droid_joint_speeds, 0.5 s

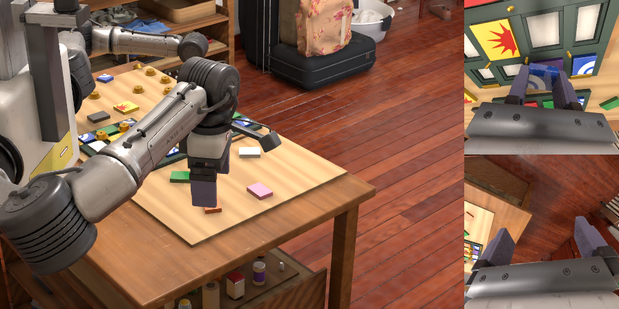R joints 113 45 -87 107 112 -104 66, 460 -203 359, 0 0 -100, 0 -100 0, 94. L joints 106 115 -111 113 81 -86 29, 237 623 82, 0 0 -100, 50 -86 0, 39. Torso joints 229. Base. Camera 684 -1209 991, -16 86 -49, 98 18 -1

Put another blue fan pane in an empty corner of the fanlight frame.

[0.00, 0.00, 0.00, 0.00, 0.00, 0.00, 0.00, 0.00, -0.05, 0.41, 0.11, -0.21, -0.03, 0.01, -0.03, 0.69, 0.000, 0.000, 0.000, 0.000]
